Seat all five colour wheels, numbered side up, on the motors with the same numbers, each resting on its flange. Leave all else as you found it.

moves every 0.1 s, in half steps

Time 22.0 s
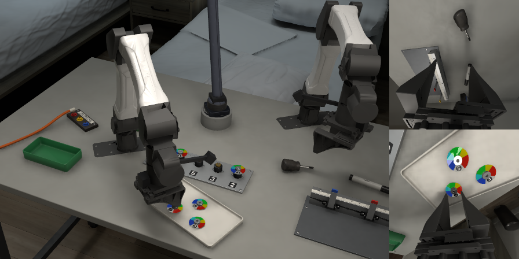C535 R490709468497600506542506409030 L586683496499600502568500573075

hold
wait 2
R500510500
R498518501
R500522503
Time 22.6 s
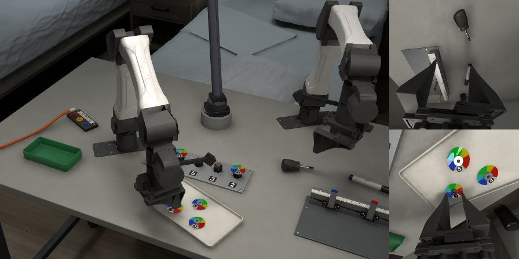C535 R490711468497600506541507409030 L586683496499600502568500573075

R501520502
R500516500
R500512497
R502508499
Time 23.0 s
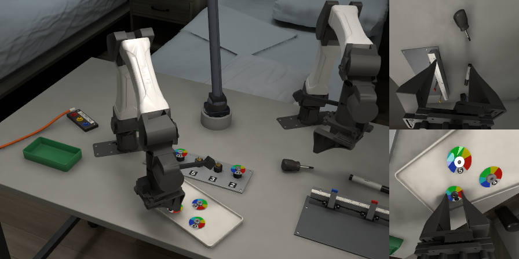C535 R490714468497600506542507409030 L586683496499600502568500573075

hold
R500504497500500500470
hold
R500504500
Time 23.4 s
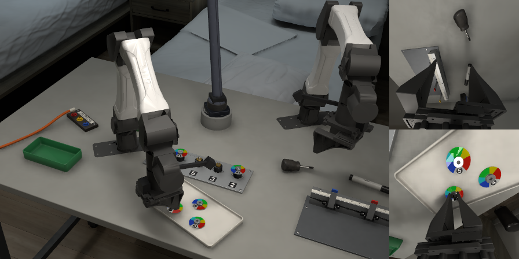C535 R490714468498600506542506409015 L586683496499600502568500573075

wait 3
R501494504500496500500
R506480511500494500500
R515468521500488503500
R525460531498480504500
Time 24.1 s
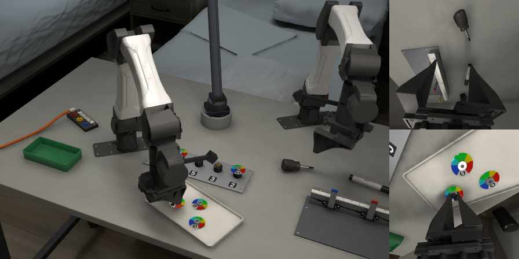C535 R492711470497600506545507411015 L586683496499600502568500573075

R533462548498474504500
R539462561498468501500
R544468564498466501500
R547472565498466501500
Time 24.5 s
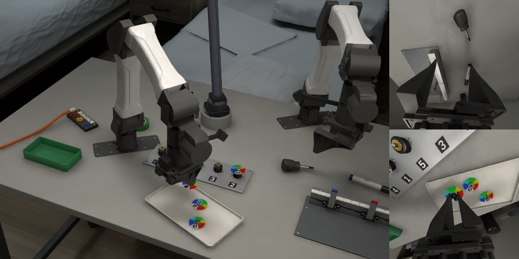C535 R500704481495600504563506422015 L586683496499600502568500573075

R549476563498466504500
R550478562498466504500
R549484561500466503500
R548490559500466503500
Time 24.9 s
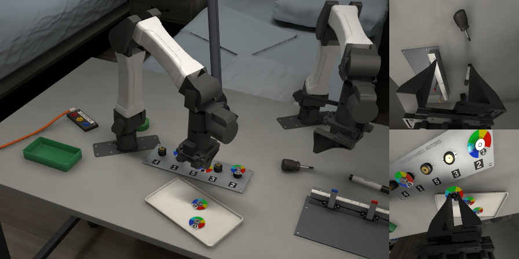C535 R510700493493600501579506438015 L586683496499600502568500573075

R548498553500470500500
R547504549502474499500
R537508542503480497500
R526512533503486497500
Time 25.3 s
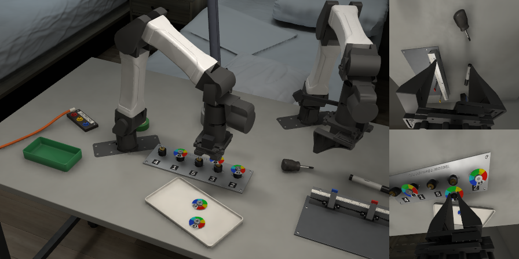C535 R517701502493600501587506452015 L586683496499600502568500573075

R514512520
R507512512503498497500
hold
hold
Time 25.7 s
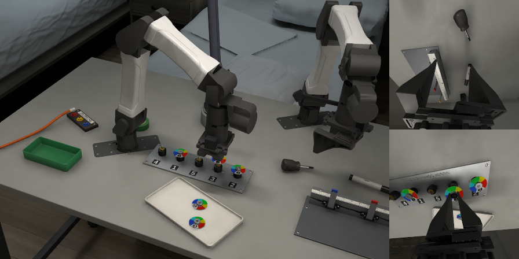C535 R518702504494600502588506454015 L586683496499600502568500573075

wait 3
R501508504
R501514507504500499500
R499514506
R501510504
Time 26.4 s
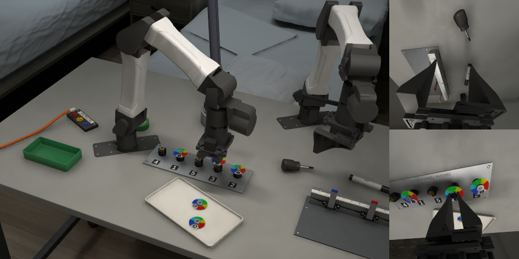C535 R518704504494600504588507454015 L586683496499600502568500573075

hold
hold
R501502502
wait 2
R503508500
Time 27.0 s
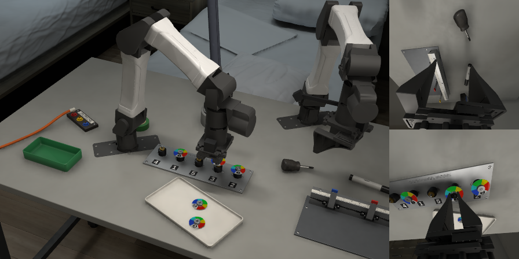C535 R518705505495600504588507454015 L586683496499600502568500573075

R504514499499500498500
R503518500
R500516500
R500512500
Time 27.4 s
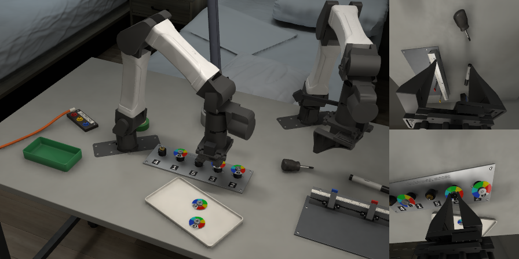C535 R518707505495600504589506454015 L586683496499600502568500573075

hold
R500502500
R500498500
hold
R502498499
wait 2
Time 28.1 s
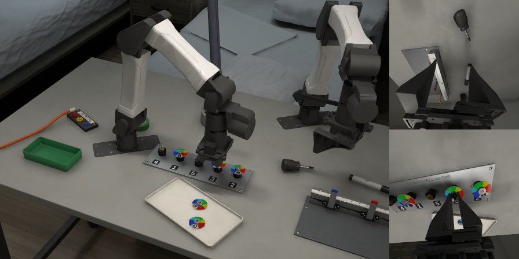C535 R518707505495600504589506454015 L586683496499600502568500573075

R500500500500502500515
hold
hold
hold
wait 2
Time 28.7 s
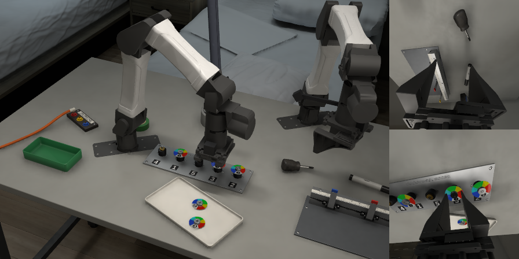C535 R518707505495600504588506454030 L586683496499600502568500573075

R497492493500504500500
R493484482500510500500
R488480463500518500500
R482480445501524502500
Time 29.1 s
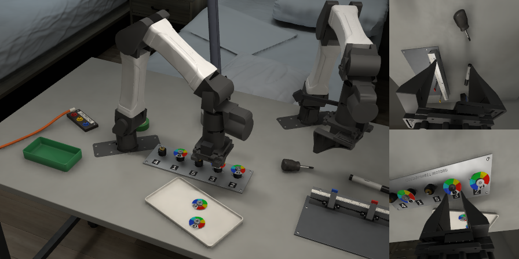C535 R517704500495600504585506447030 L586683496499600502568500573075

R475486425500532503500
R468494410500536503500
R465498397498540501500
R463500391498540501500
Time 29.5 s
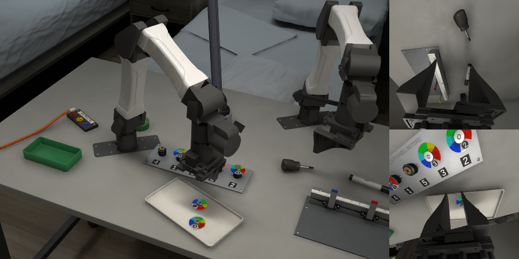C535 R511703483496600504570506429030 L586683496499600502568500573075

R463506388500538503500
R465514387501534502500
R468520397501530502500
R475522412500526500500
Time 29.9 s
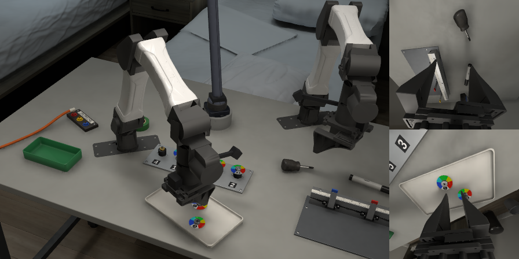C535 R506705463496600505553507416030 L586683496499600502568500573075

R483522434500518500500
R489520452497512500500
R495516471
R499514486500504500500
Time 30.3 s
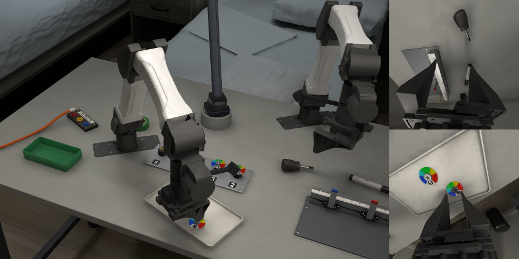C535 R504709455496600505547506412030 L586683496499600502568500573075

hold
R502504496
hold
hold
hold
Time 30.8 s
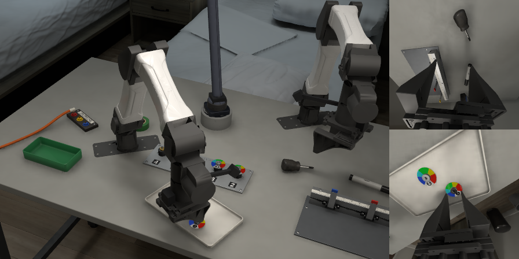C535 R504709455496600505547507412030 L586683496499600502568500573075

R503508500500502497500
R507514502
R505518503500500497500
R502518499
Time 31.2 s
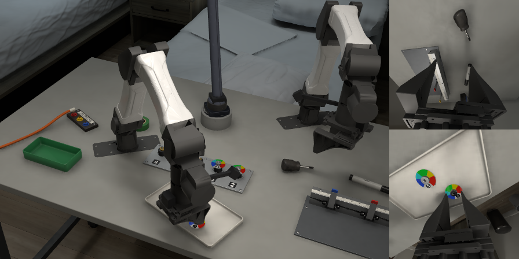C535 R504712455498600505547506412030 L586683496499600502568500573075

R500518500
R502514499
hold
hold
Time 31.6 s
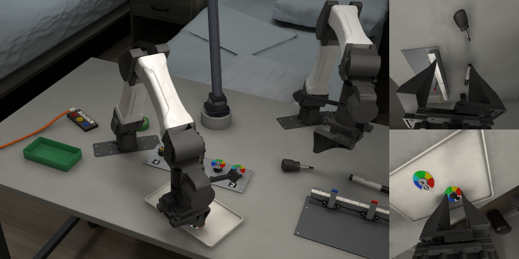C535 R504713455498600505547506412030 L586683496499600502568500573075

hold
R501502502502500499470
hold
hold
hold
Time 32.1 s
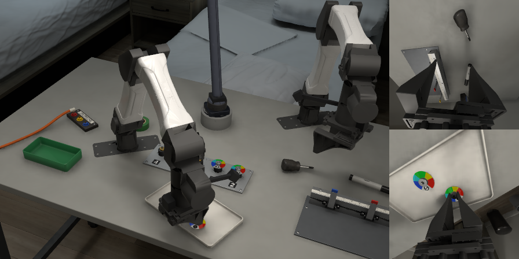C535 R504713455498600506547506412015 L586683496499600502568500573075

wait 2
R499490506500496500500
R496476514500492500500
R487462529500484500500
R477456545500476500500
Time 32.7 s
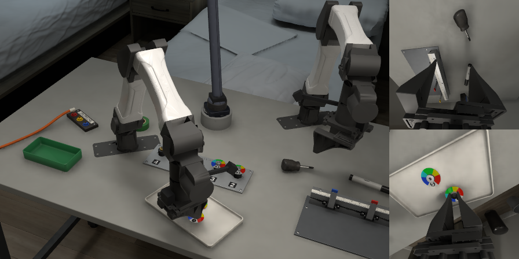C535 R504710457498600505551506414015 L586683496499600502568500573075

R469462561501468502500
R465468572501462502500
R466476576501460502500
R469482576500460500500
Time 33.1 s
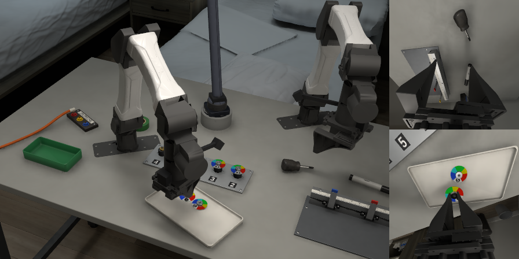C535 R497704471496600505571506430015 L586683496499600502568500573075

R469484576501460502500
R467484573501460502500
R467486570501460502500
R468488572503458500500
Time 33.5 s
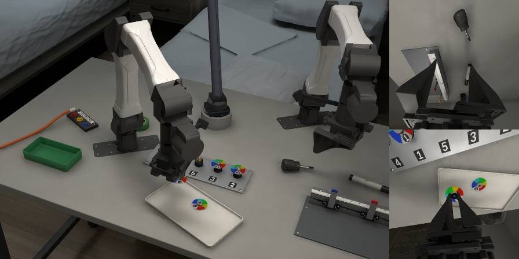C535 R492701484495600504587506450015 L586683496499600502568500573075

R470490571503458500500
R470490568501460502500
R472492567501460502500
R473494565501460502500
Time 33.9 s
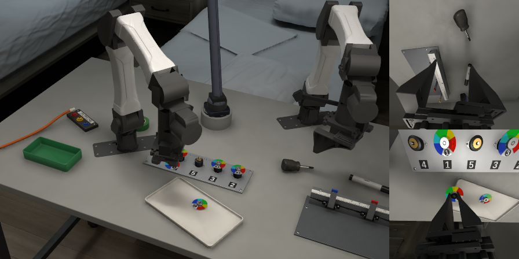C535 R487699497494600503596507474015 L586683496499600502568500573075

R475496561501458502500
R475494559501458502500
R476496553501460502500
R478498552501460502500
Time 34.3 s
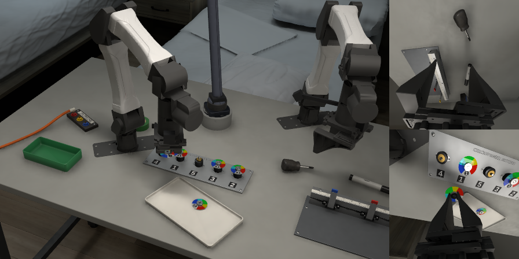C535 R483699507493600502600507501015 L586683496499600502568500573075

R479502548501460502500
R481504546501460502500
R482506541500460503500
R482506538500460503500
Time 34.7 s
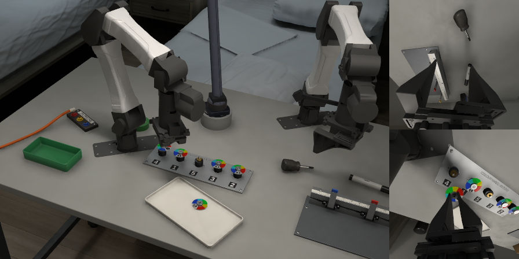C535 R480699515492600500596507526015 L586683496499600502568500573075

R488508533502464499500
R496508529503470497500
R500508526503476497500
R501508520503484497500
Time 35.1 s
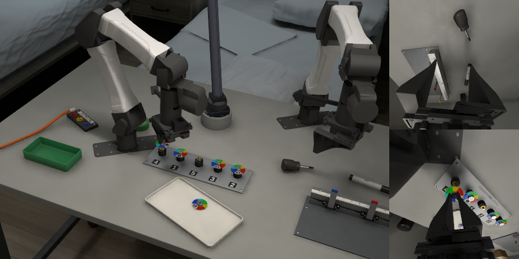C535 R479701520493600501590506544015 L586683496499600502568500573075

R501510514503490497500
R502508509503494497500
R502506506
hold
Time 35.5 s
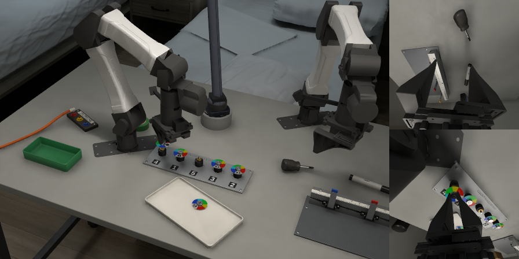C535 R479702522494600502588504547015 L586683496499600502568500573075

hold
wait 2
R501504504502500499500
R499508508503500497500
R499510508
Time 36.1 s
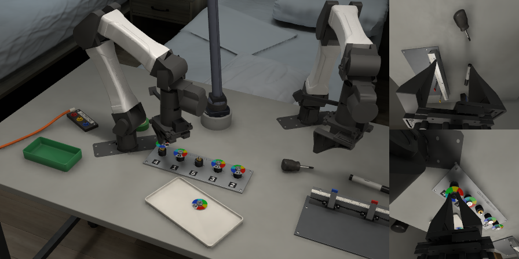C535 R478703523494600503588504547015 L586683496499600502568500573075

R499510506502500499500
hold
hold
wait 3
R500502497500500500500
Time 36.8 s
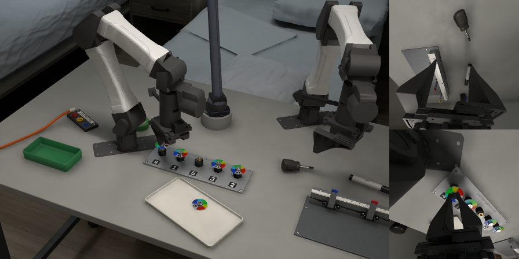C535 R478704523494600503588503547015 L586683496499600502568500573075

R501504494498500501500
R500508497
R499514498
R497516500
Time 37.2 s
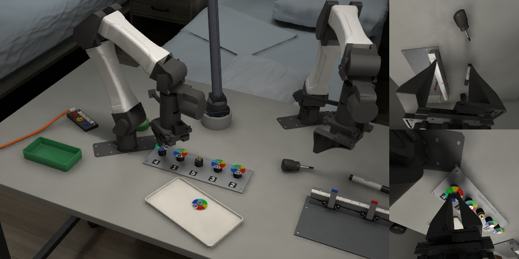C535 R478706523494600503588504547015 L586683496499600502568500573075

R499516498
R499512498
hold
R497504497
R496500498
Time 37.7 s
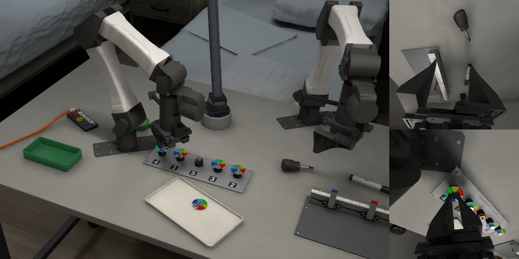C535 R478707523494600503588504547015 L586683496499600502568500573075

hold
hold
R497500497498500501515
hold
hold
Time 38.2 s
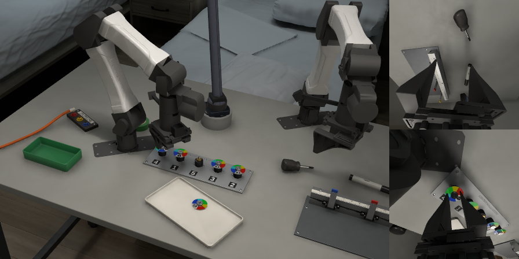C535 R478707523494600503588504547030 L586683496499600502568500573075

hold
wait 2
R499492496498502501500
R498482491498508501500
R503476485498518501500
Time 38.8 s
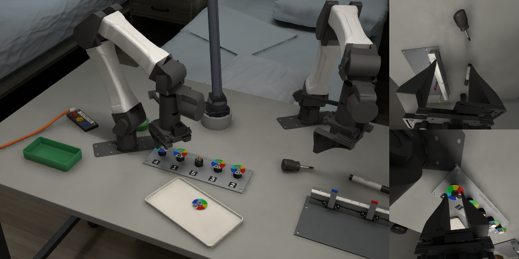C535 R478705522494600503589504545030 L586683496499600502568500573075

R508476481500524503500
R515480475501532502500
R520482468502538499500
R524486463499540498500
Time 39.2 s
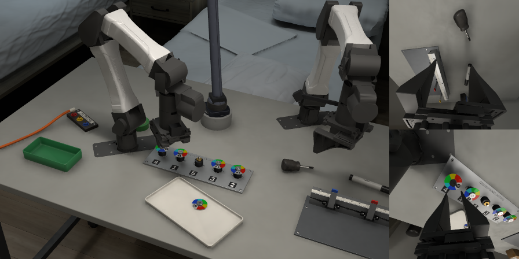C535 R480701518494600504596504527030 L586683496499600502568500573075

R524492460499540498500
R523494458500540500500
R523492455500540500500
R526494453497540500500
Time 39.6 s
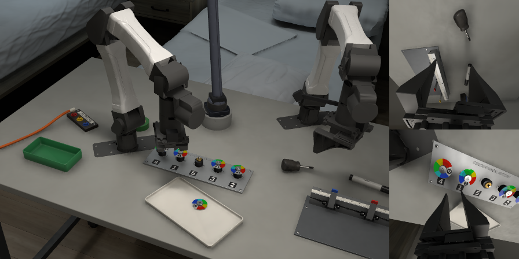C535 R485700510495600505600505502030 L586683496499600502568500573075

R527498450497540500500
R527502447498540501500
R527506447498540501500
R530506445498540501500
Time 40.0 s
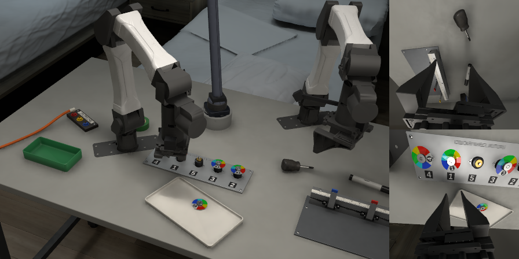C535 R489700501496600505597505476030 L586683496499600502568500573075

R530506442497540500500
R532508441497540500500
R531512444498540501500
R533514442498540501500
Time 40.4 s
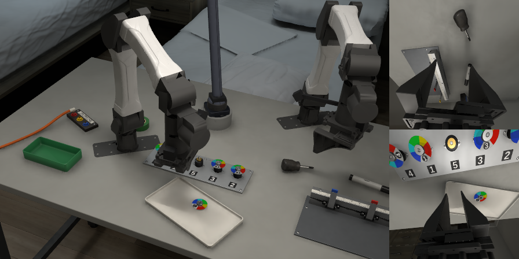C535 R495701491496600505587506452030 L586683496499600502568500573075

R535514438498540501500
R535516438497540500500
R535518438497540500500
R532520441498536501500
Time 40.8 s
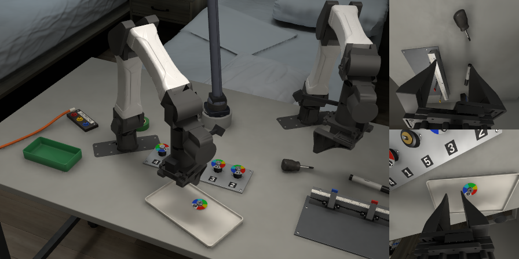C535 R501704480497600505572506431030 L586683496499600502568500573075

R528520446500532500500
R521518460500524500500
R516516472499518498500
R510514484
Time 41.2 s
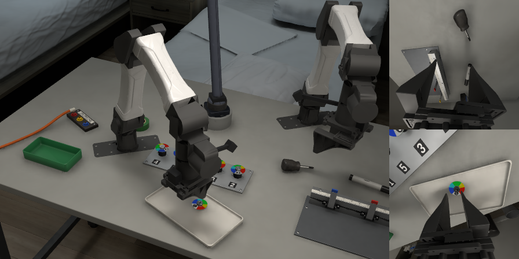C535 R505707472497600505560506420030 L586683496499600502568500573075

R507512489500506500500
R503508495
hold
hold
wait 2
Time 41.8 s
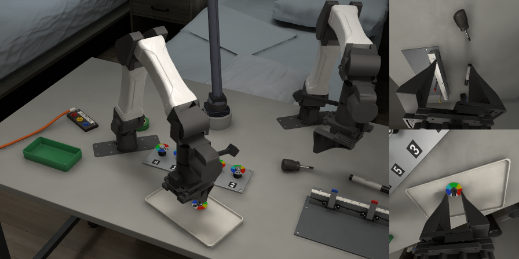C535 R506709471497600505558506419030 L586683496499600502568500573075

R500510497498502501500
R497520497
R497524497
R499524498498500501500
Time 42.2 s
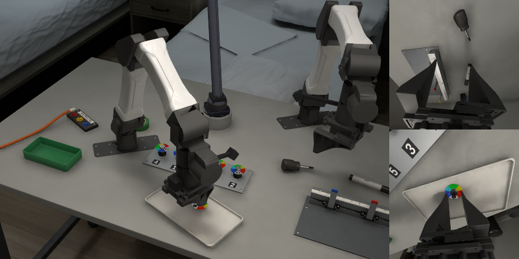C535 R505712471496600505558506419030 L586683496499600502568500573075

R499518498
R499514498
hold
hold
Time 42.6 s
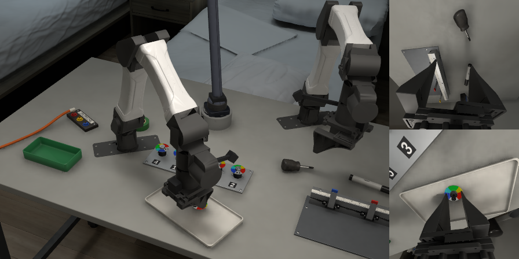C535 R505714471496600505558506419030 L586683496499600502568500573075

R500504500500500500470
hold
hold
R499504498
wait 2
R501494504500498503500
